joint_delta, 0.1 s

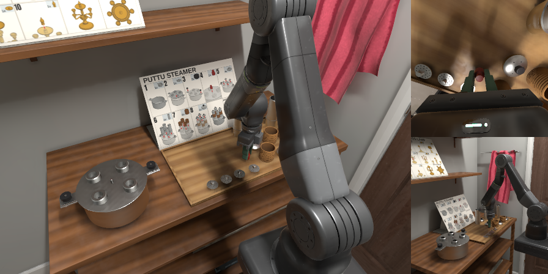R joints 1 46 100 0 33 -38, 494 -74 36, 0 0 -100, 60 -80 0, 22. Torso joints 494. Base. Camera -124 322 703, 73 -27 -63, -35 -94 -1

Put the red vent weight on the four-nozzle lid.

R483465503499532518487 B500500500
